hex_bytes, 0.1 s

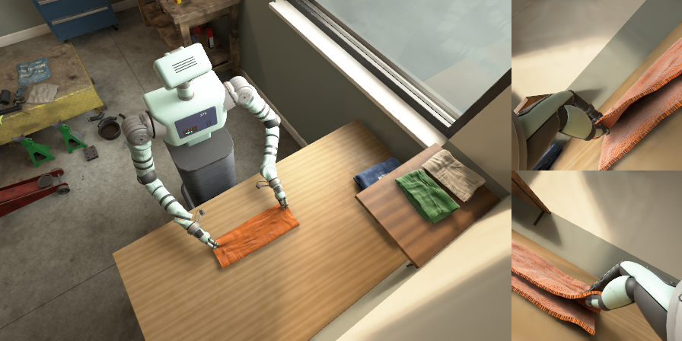R -155 1304 312, 63 71 -31, 39 -63 -67, 0, tips 12 30 106, 19 40 105, 4 41 106. L 178 1306 507, 32 78 -55, -39 63 67, 0, tips 13 -30 106, 19 -42 106, 4 -42 106. Base. Camera 1342, 2 88 48, 100 -3 0

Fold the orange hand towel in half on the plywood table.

8017DE8067F77F1804FFB8008008008008008008008008008028317F8812800801FFF800800800800800800800800800800800800
